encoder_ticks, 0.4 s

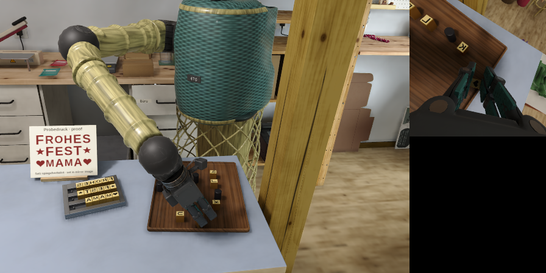R joints 97 -1 68 72 -44 -65 96, 684 315 888, -40 31 -86, 62 79 -1, 21. Torso joints 631. Base. Camera 1269 607 1460, -79 -40 -47, -48 88 4
3156,2031,2822,2871,1551,1305,3142,21,631,0,0,2048

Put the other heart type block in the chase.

3170,2031,2838,2860,1560,1258,3105,0,631,0,0,2048
